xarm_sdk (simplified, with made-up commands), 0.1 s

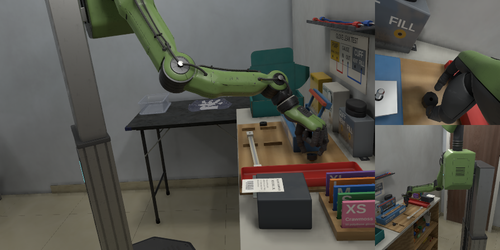R 451 -522 904, 0 -2 -100, 43 -90 1, 19, tips 15 23 124, 16 69 125, 7 45 63, -10 42 56. Base. Camera -188 -1217 1317, 34 89 -31, 91 -39 -12
arm.set_servo_cartesian([451.2, -521.7, 903.6, 179.2, 0.4, 25.3])
arm.set_gripper_position(168)
arm.move_thumb(15.0, 23.1, 124.0)
arm.move_index(16.2, 69.4, 125.4)
arm.move_middle(6.8, 44.9, 62.9)
arm.move_ring(-10.2, 42.4, 56.0)
base.move(0.0, 0.0, 0.0)

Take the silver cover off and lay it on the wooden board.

arm.set_servo_cartesian([443.2, -508.3, 918.7, 179.0, 0.5, 25.4])
arm.set_gripper_position(260)
arm.move_thumb(15.1, 16.1, 124.0)
arm.move_index(15.3, 77.0, 125.3)
arm.move_middle(6.3, 44.2, 69.3)
arm.move_ring(-10.2, 41.5, 60.4)
base.move(-0.1, 0.0, 0.0)
